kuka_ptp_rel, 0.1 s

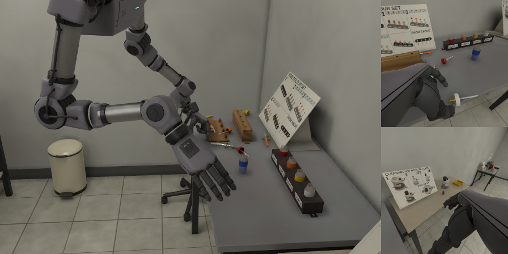R joints -23 2 123 -14 -58 63, 389 -301 317, 36 30 -88, 65 -76 0, 96, tips 15 -12 123, 26 105 124, 5 106 125, -16 106 122, -40 102 103. L joints -22 34 66 105 -28 -42, 236 433 59, 5 -50 -87, -96 -25 9, 29, tips 15 -17 124, 23 -77 126, 5 -43 74, -11 -40 66, -27 -38 59. Torso joints 785. Base. Camera 463 -1105 826, -16 90 -42, 98 18 1

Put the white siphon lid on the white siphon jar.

R: PTP_REL {A1 0.04, A2 0.16, A3 0.01, A4 0.06, A5 -0.05, A6 0.08}
L: PTP_REL {A1 1.46, A2 -1.19, A3 -1.91, A4 -0.23, A5 -0.40, A6 -1.31}
L: GRIP(28.4)
